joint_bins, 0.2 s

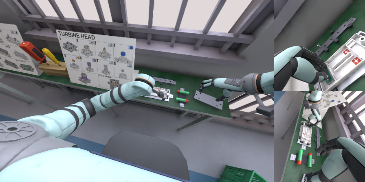R joints 35 80 -24 131 107 -68 13, 399 -217 940, 0 1 -100, 51 86 0, 54, tips 13 6 104, 20 73 105, 5 73 105. L joints 38 19 -44 117 48 -128 105, 444 47 823, 0 0 -100, -100 -5 0, 10, tips 12 -29 105, 21 -50 106, 5 -52 105. Torso joints 218. Base. Head 14 52. Camera 143 17 1323, 47 15 -87, 24 -97 -4

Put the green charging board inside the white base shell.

124 131 131 128 131 130 123 172 128 128 128 128 128 128 128 128 128 128 126 130 129 131 123 128 0 128 128 128 128 128 128 128 128 128 128 128 128 128 128 128
